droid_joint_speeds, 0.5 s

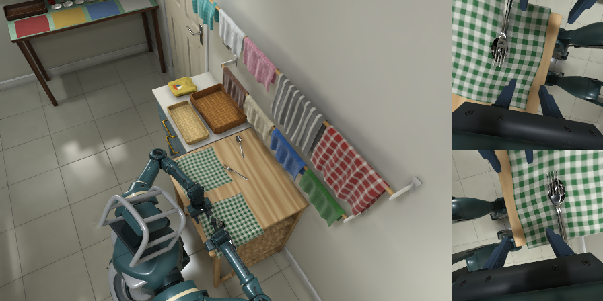R joints 73 29 -82 127 76 -85 6, 310 -16 50, 1 23 -97, 100 0 2, 74. L joints 61 52 -69 136 77 -87 -11, 315 128 48, 3 -23 -97, -100 0 -3, 47. Torso joints 297. Base. Camera 72 -460 1510, 30 50 -81, 88 -48 3

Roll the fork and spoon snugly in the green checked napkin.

[0.00, -0.14, -0.18, -0.09, -0.16, -0.13, 0.07, 0.57, 0.01, -0.13, -0.16, -0.03, -0.23, -0.19, 0.09, 0.57, 0.000, 0.000, 0.000, 0.000]
